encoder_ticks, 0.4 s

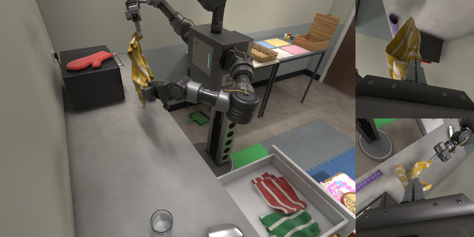R joints 139 21 -98 88 -68 53 15, 475 -55 1406, 0 45 -89, 32 85 43, 3. L joints 93 56 -87 113 -31 22 82, 530 137 1200, 16 -89 -43, 99 17 1, 2. Torso joints 807. Camera 780 1005 1739, -34 -70 -63, -90 44 0
3631,2285,938,3045,1274,2652,2220,3,3102,2686,1061,3336,1699,2300,2986,2,807

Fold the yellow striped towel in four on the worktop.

3570,2347,999,3148,1293,2584,2347,0,3236,2678,1076,3291,1544,2425,2995,2,807
